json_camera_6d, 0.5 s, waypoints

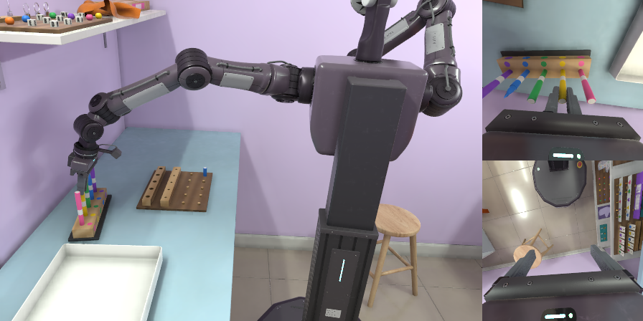R 400 -129 1499, -5 91 41, -99 -10 11, 110. L -496 89 1163, -26 88 40, 5 42 -90, 14. Base. Camera 730, 5 -91 -42
{"right": {"position": [0.400, -0.129, 1.499], "rotation": [-0.144, 0.403, -0.904, -0.988, -0.105, 0.110], "gripper": 0.110}, "left": {"position": [-0.496, 0.089, 1.163], "rotation": [0.963, 0.216, 0.160, 0.055, 0.424, -0.904], "gripper": 0.014}, "base": [0.000, 0.000, 0.000]}

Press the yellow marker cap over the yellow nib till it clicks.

{"right": {"position": [0.394, -0.130, 1.498], "rotation": [-0.144, 0.404, -0.903, -0.988, -0.102, 0.112], "gripper": 0.110}, "left": {"position": [-0.497, 0.084, 1.163], "rotation": [0.968, 0.202, 0.148, 0.051, 0.420, -0.906], "gripper": 0.000}, "base": [0.000, 0.000, 0.000]}
